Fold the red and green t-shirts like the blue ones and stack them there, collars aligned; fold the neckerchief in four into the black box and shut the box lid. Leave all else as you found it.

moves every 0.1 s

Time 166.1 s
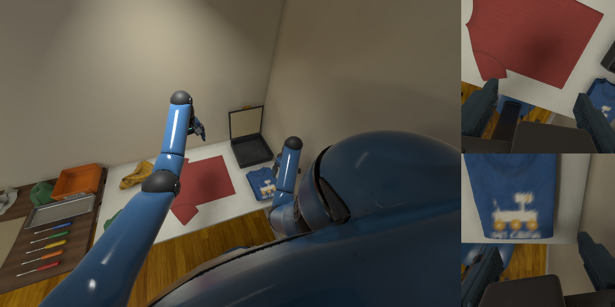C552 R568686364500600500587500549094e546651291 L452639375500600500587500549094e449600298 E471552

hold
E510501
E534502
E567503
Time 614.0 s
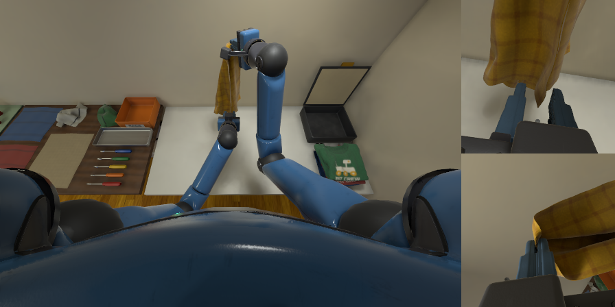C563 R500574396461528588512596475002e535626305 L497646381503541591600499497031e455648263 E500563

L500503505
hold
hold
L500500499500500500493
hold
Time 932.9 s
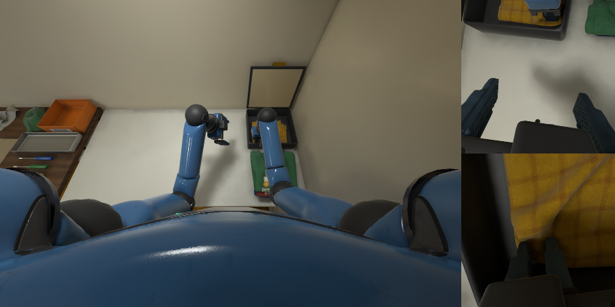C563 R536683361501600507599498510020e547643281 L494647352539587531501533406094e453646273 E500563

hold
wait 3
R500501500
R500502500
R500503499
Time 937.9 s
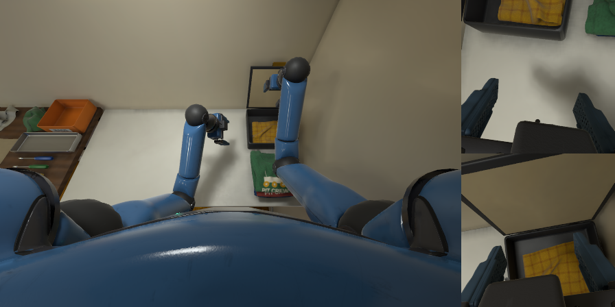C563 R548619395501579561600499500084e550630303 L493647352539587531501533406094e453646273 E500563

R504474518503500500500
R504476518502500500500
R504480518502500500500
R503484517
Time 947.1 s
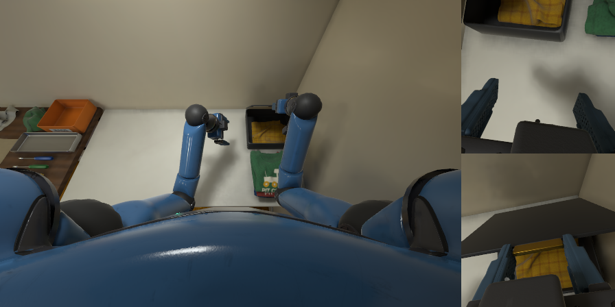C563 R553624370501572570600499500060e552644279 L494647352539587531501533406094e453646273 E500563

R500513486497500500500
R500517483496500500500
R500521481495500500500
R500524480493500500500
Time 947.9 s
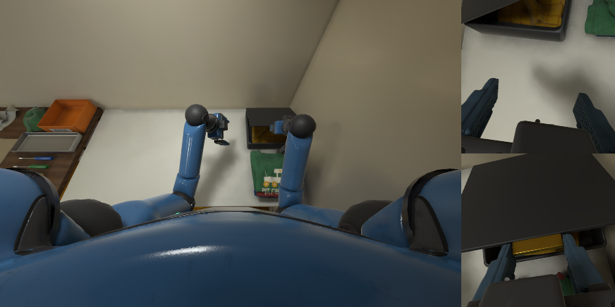C563 R553644355501583556600499499060e552649263 L494647352539587531501533406094e453646273 E500563

R500531487490500500500
R500530489490500499500
R500529491490500499500
R500527494491500500500
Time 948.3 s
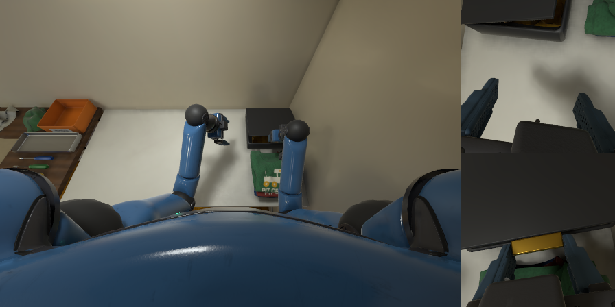C563 R553658349501591542600499500060e552649258 L494647352539587531501533406094e453646273 E500563

R501524496491500500500
R501520497492501499500
R501517498493501499500
R500514499494500500500
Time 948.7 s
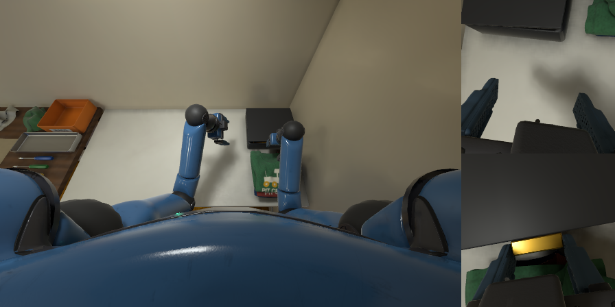C563 R553667348501595531600499500060e552649259 L494647352539587531501533406094e453646273 E500563

R500510499495500500500
R501505500
hold
R500499500500501499500
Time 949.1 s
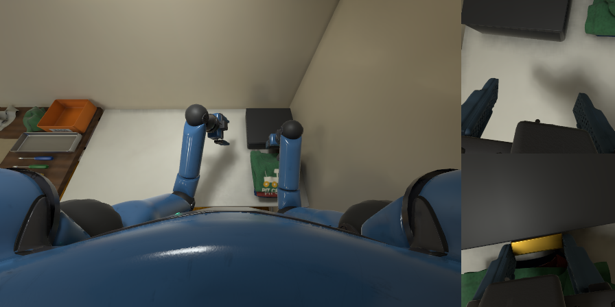C563 R553670347500596526600500500060e552649260 L494647352539587531501533406094e453646273 E500563

hold
hold
R500502500
R500504500
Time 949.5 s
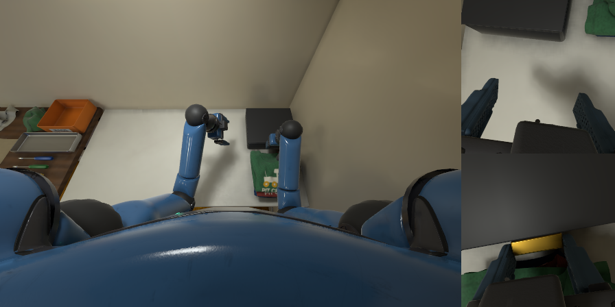C563 R553670347501596526600499500060e552649260 L494647352539587531501533406094e453646273 E500563

hold
hold
R500501500500500499512
hold
hold
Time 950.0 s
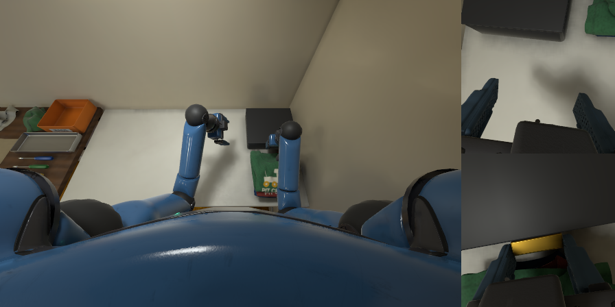C563 R553671347501596527600499500064e552649260 L494647352539587531501533406094e453646273 E500563

hold
R500499500
R500496500
R500493499501500500500
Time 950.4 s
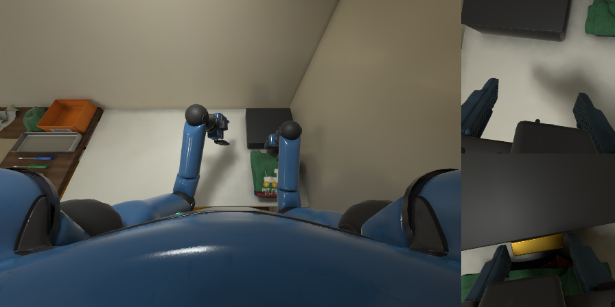C563 R553671347502596527600498500072e552649260 L494647352539587531501533406094e453646273 E500563

R500490499502500500500
R500486499503500500504
R500483500503500500500
R500482500504500500510
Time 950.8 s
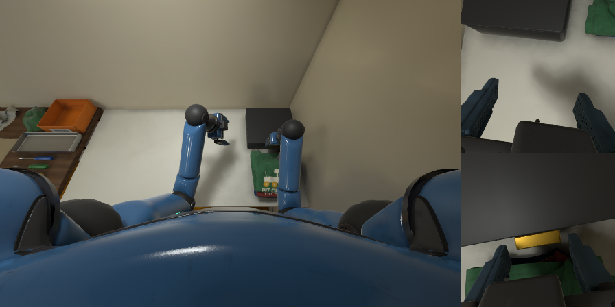C563 R553665347502595531600498500072e552649260 L494647352539587531501533406094e453646273 E500563

R500481501505500500500
R500480502507500500516
R500477504509500500500
R500475504509500500506
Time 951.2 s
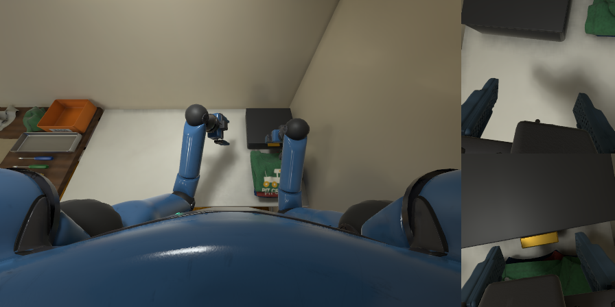C563 R553656348501591540600499500088e552649260 L494647352539587531501533406094e453646273 E500563

R500474505510500500500
R499474507510500500500
R499473509509500500500
R499471510509500500500
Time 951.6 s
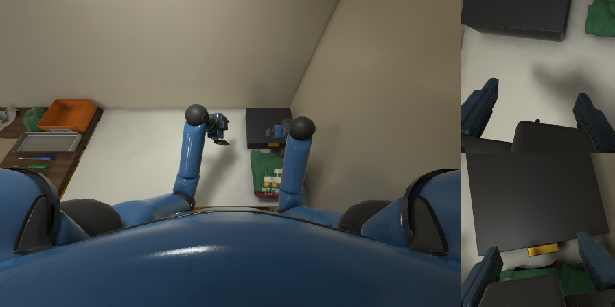C563 R553644351501585553600499499094e552649262 L494647352539587531501533406094e453646273 E500563

R499469512510500500500
R498469513510500500500
R498471513509500500500
R499474512508500500500
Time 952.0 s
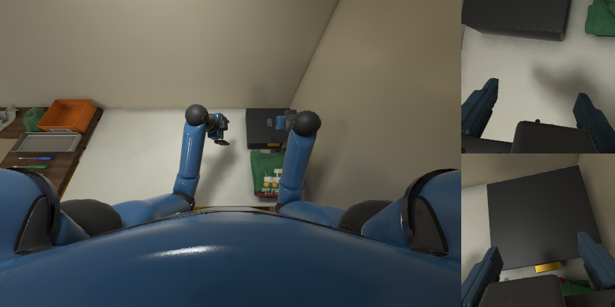C563 R552631357501576565600499499094e552648268 L494647352539587531501533406094e453646273 E500563

R499480509505500500500
R499487506503500500500
R499494503502500500500
R500498501
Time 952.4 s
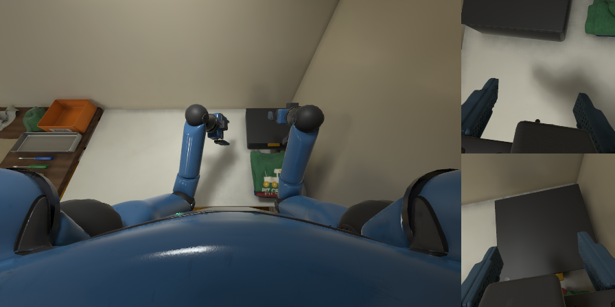C563 R552625360501572569600499499094e552647272 L494647352539587531501533406094e453646273 E500563

hold
hold
hold
hold
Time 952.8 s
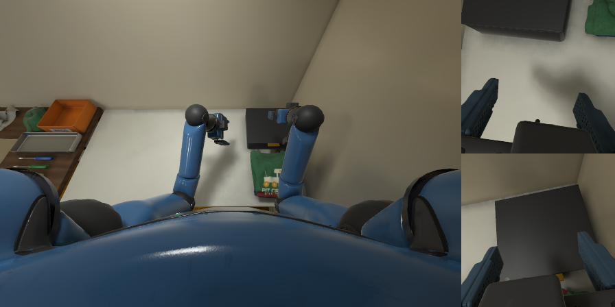C563 R552624360501572569600499499094e552647272 L494647352539587531501533406094e453646273 E500563

hold
hold
hold
hold
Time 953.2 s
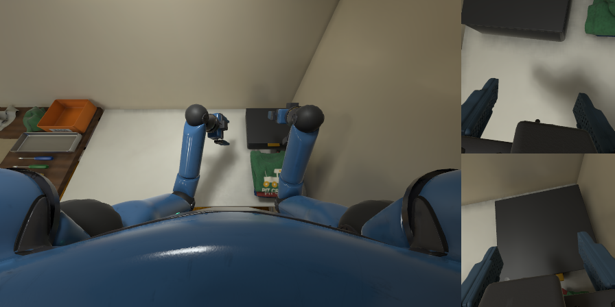C563 R552624360501572569600499499094e552647272 L494647352539587531501533406094e453646273 E500563

done
